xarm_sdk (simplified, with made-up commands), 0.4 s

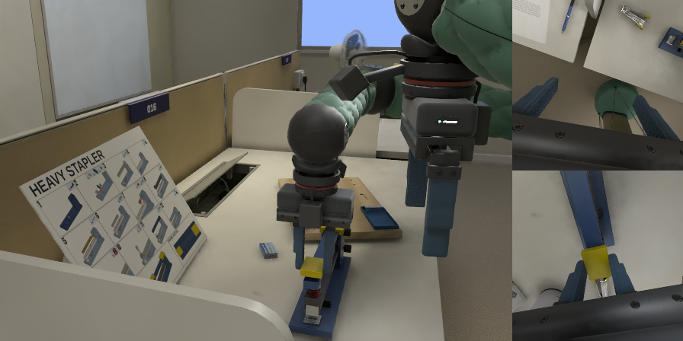R 704 136 127, 0 0 -100, -99 13 0, 33. L 588 372 310, 0 0 -100, 0 -100 0, 110. Camera 678 847 500, 16 -94 -30, -99 -16 0
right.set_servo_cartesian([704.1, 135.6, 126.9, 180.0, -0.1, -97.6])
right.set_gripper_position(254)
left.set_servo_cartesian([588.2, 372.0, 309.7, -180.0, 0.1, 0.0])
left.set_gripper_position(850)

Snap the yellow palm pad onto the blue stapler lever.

right.set_servo_cartesian([705.1, 135.6, 134.1, 180.0, -0.4, -97.6])
right.set_gripper_position(177)
left.set_servo_cartesian([588.8, 372.0, 309.5, -179.9, 0.1, 0.0])
